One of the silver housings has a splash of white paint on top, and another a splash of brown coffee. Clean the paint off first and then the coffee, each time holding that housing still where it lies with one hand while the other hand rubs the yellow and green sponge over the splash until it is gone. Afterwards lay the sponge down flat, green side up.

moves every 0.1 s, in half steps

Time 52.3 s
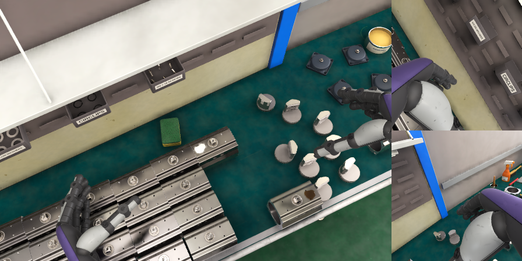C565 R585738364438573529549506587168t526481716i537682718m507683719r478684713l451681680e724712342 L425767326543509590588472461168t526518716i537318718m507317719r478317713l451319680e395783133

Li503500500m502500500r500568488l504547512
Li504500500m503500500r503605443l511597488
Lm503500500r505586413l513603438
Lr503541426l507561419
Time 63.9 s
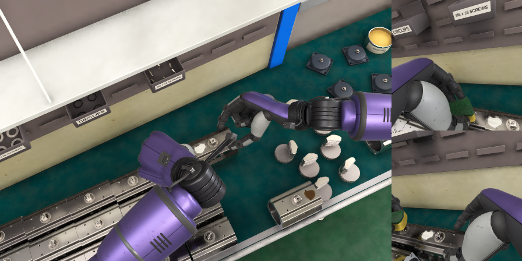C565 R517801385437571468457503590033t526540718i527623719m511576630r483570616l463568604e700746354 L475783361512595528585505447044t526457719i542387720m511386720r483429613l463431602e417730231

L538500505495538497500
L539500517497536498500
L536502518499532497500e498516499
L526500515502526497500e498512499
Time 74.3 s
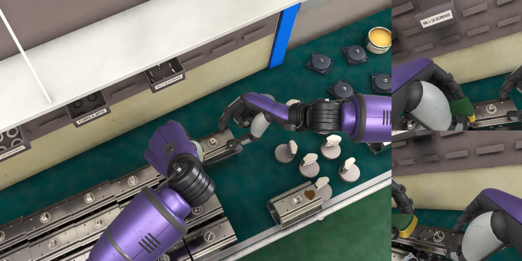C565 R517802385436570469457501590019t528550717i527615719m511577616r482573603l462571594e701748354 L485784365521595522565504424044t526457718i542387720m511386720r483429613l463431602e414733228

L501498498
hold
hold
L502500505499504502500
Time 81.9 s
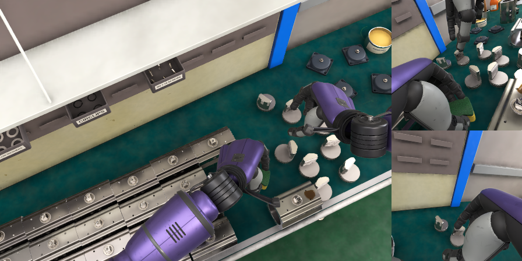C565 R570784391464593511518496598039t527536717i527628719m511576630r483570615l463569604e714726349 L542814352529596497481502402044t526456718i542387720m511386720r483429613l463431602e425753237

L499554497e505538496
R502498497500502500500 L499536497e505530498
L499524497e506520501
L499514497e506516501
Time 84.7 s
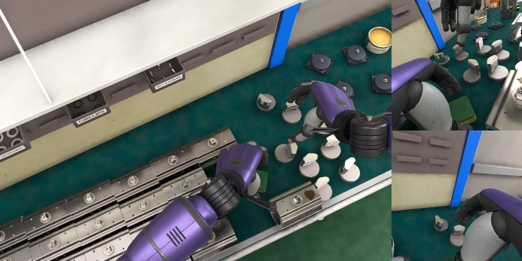C565 R570784390464593511519496598109t526513718i541647719m511651719r483570615l463569604e713726349 L541819352529596498482503402094t526478718i542358719m511357719r483429615l463432604e424758236

Rt500510500i500495500m500488500 L502436497
Rt500509500i500495500m500495500 L497424489e497464505
Rt500502500m500495500 L491416479500500500500e491458500
R499496497t500503500 L479416463498494495500e472470477
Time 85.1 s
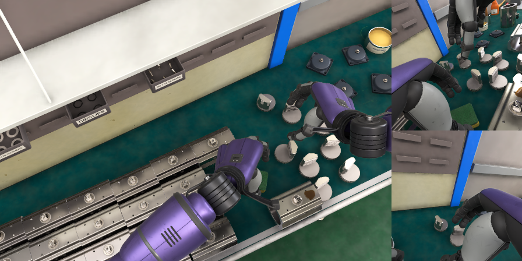C565 R570784390464593511519496598093t526522718i541641719m511642719r483570615l463569604e713726349 L540803349530595499483504402094t526478718i542358719m511358719r483429615l463431604e422750235

Rt500501500l500500499 L468426447498486487500e456492455
Rt500504500i500498500m500498500r500501496l500500496 L456450443499480481500e447514438
R498498495t500501500i500499500m500499500r500500501l500499500 L452470446497476477500e447528431
R494502490t500504500i500497500m500498500r500501498l501500499 L453484449496474475500e452536430
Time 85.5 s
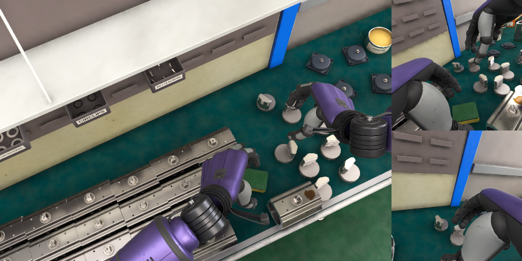C565 R570784390464593511519496598089t526524718i541639719m511640719r483570614l462568603e713726350 L531792339543590506501507400094t526478718i542358719m511358719r483429615l463431604e410749222

R487502482t500499500i500501500m501500500r500500503l501500502 L455484450495474476500
R473506462 L456482448495476476500
R458508444m500501500 L457482446495476476500
R447514431t500499500l500500501e420500529 L456482448495476476500
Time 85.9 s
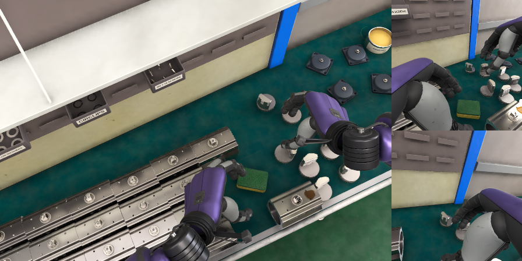C565 R563786382463592511519496598090t526524718i541640719m511640719r483570616l463569604e707727352 L523787329556581517523505403094t526478718i542358719m511358719r483429615l463431604e401756205

R439516425 L455484450497476477500
R437514419 L459484450496478479500
R440518418e401512525 L466488454495480481500
R438518422e401508521 L476490468496486486500e486512460
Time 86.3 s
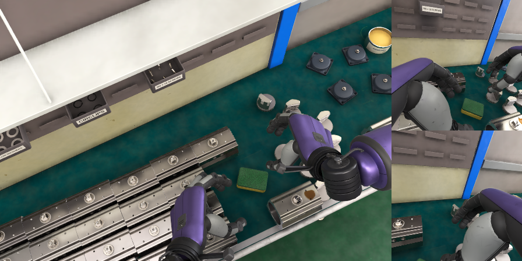C565 R551790366463592512520495598090t526524718i541640719m511640719r483570616l463568604e689726357 L514783320564572527540500408094t526478718i542358719m511358719r483429615l463431604e395761189

R440518423e402508516 L486496481498494492500
R444512428e411510512 L496496491
R453514437e423512507 L501502494496502500500
R465510455
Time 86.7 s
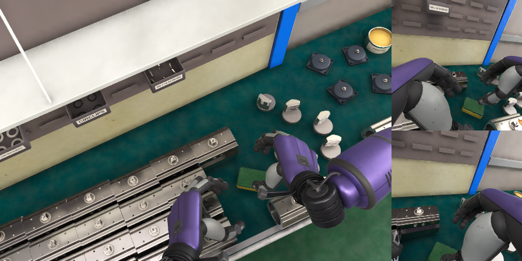C565 R539793352464592512520495598090t526524718i541640719m511640719r483570616l463568604e669727359 L513782318565570528541497409094t526478718i542358719m511358719r483429615l463431604e393761184

R479506472
R493502484
hold
hold
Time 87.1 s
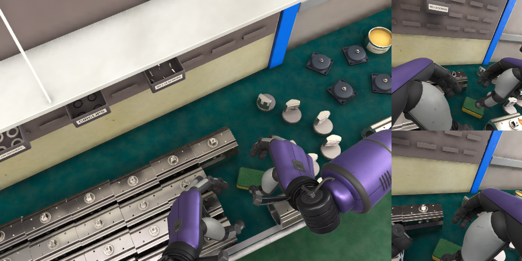C565 R538794349464593511519495598090t526524718i541640719m511640719r483570616l463568604e664727359 L513783318565571527541497409094t526478718i542358719m511358719r483429615l463431604e393761185

hold
hold
hold
R500498500
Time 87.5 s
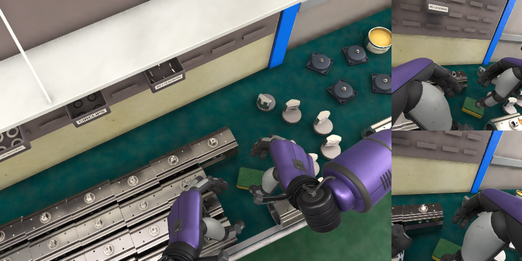C565 R538794349464593511519496598090t526524718i541640719m511640719r483570616l463568604e664727359 L513783318565571527541497409094t526478718i542358719m511358719r483429615l463431604e393761185

hold
hold
hold
Lt500501500i499498500m500502500
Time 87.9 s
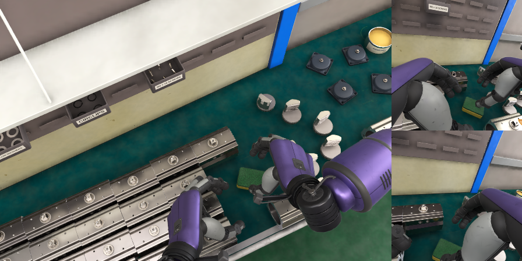C565 R538794350464593511519496598090t526524718i541640719m511640719r483570616l463568604e665727359 L513783318565571527541497409094t526478718i542358719m511358719r483429615l463431604e393761185

Lt500510501i496488502m499517495
Lt500524502i492476502m498551464
Lt501530500i491466499m499561430
Lt501524499i490478498m501543423
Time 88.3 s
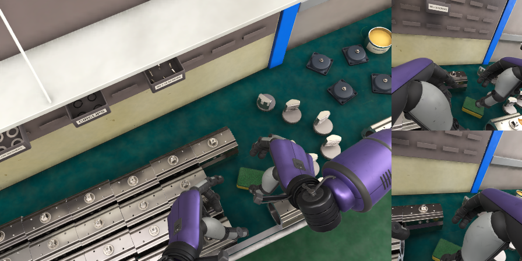C565 R538794350464593511519496598090t526524718i541640719m511640719r483570616l463568604e665727359 L513783318565571527541497409107t526505719i533326720m509418665r483429615l463431604e393761185

Lt500518497i492486496m502516456
Lm501504485
Lm500500493
hold
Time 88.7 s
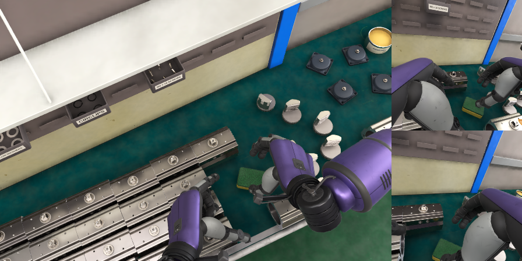C565 R538794350464593511519496598090t526524718i541640719m511640719r483570616l463568604e665727359 L513783318565571527541497409121t526519716i526318718m511425633r483429615l463431604e393761185

Ri500499500 Lt500499501i500506502
R499504497 Lt500490502i500516502
R497514501 Lt500489502i500517502
R493534505 Lt500488501
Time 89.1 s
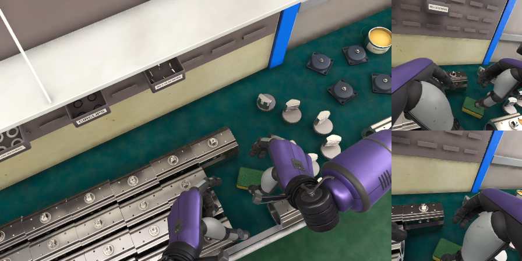C565 R537796350464593511519496598089t526524718i541640719m511640719r483570616l463568604e664728359 L513783318565571527541497409103t526508718i526335720m511424630r483429615l463431604e393761185

R490554510501502503500e496538503 Lt500490499i500509499
R489568512e495546502 Lt500491499i500510499
R491572511501504503500e495552502 Lt500490500i500510500
R495566504e491546500 Lt500487500i500512500
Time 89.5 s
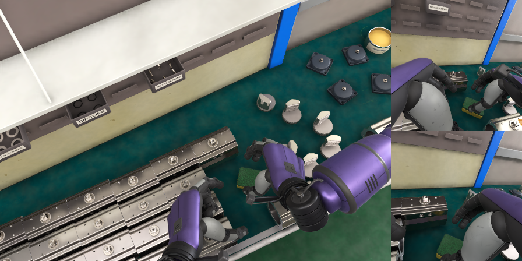C565 R535810353463592511520496598089t526524718i541640719m511640719r483570616l463568604e663736360 L513783318565571527541497409085t526496718i526347719m510424630r483429615l463431604e393761185

R500564500e494542499 Lt500487500i500513500
R501552498e498538499 Lt500489500i500511500
R501542498e498532499 Lt500489500i500512500
R502530497e498524499 Lt500489500i500512500
